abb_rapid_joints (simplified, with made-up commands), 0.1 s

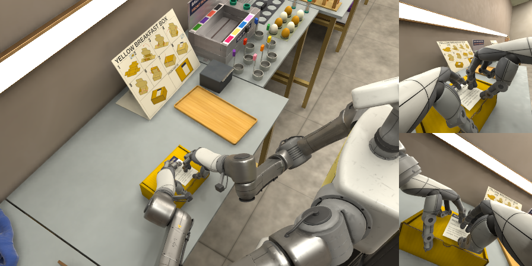R joints 29 0 -62 109 -30 -98 74, 535 96 908, 37 11 -92, 92 -16 35, 20, tips 16 32 134, 25 68 136, 6 68 135, -11 43 71. L joints 54 69 -86 118 41 -3 63, 551 130 889, -14 -57 -81, -80 55 -25, 97, tips 9 6 134, 25 -109 136, 3 -107 135, -11 -43 71. Torso joints 722. Base. Camera 153 645 1969, 33 -52 -78, -84 -54 0
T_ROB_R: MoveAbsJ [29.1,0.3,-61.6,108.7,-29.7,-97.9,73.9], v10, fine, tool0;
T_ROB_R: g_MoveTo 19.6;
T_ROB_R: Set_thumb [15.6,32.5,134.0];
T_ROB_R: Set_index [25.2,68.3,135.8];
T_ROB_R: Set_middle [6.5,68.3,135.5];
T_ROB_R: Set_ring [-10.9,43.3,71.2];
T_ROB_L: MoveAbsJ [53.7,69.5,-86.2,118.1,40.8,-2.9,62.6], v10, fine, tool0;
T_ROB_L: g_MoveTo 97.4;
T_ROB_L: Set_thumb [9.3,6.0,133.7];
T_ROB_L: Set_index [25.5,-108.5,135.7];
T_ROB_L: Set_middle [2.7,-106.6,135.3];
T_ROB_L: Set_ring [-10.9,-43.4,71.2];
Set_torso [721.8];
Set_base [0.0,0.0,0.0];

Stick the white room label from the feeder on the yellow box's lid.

T_ROB_R: MoveAbsJ [31.6,-1.4,-56.9,108.8,-21.4,-103.4,68.0], v200, fine, tool0;
T_ROB_R: g_MoveTo 19.8;
T_ROB_R: Set_thumb [15.9,32.5,134.0];
T_ROB_R: Set_index [25.1,68.8,136.6];
T_ROB_R: Set_middle [6.5,68.4,135.5];
T_ROB_R: Set_ring [-10.9,43.1,70.8];
T_ROB_L: MoveAbsJ [56.5,71.0,-88.6,120.0,42.5,-4.2,63.8], v150, fine, tool0;
T_ROB_L: g_MoveTo 90.8;
T_ROB_L: Set_thumb [9.5,5.8,133.8];
T_ROB_L: Set_index [25.4,-108.3,135.8];
T_ROB_L: Set_middle [-0.5,-93.8,136.2];
T_ROB_L: Set_ring [-10.9,-43.4,71.3];
Set_base [-0.1,0.0,0.0];
